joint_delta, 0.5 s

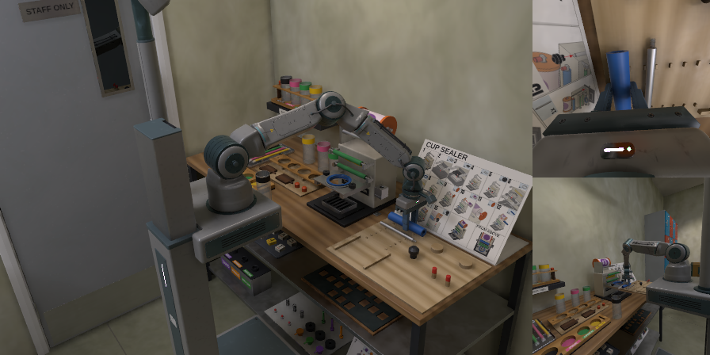R joints 5 74 -38 72 50 51 35, 616 -272 786, -1 0 -100, -100 0 1, 31. Torso joints 589. Base. Camera -618 -1255 1785, 49 75 -46, 82 -57 -7

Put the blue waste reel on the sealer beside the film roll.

R488431507570510469467489 B500500500
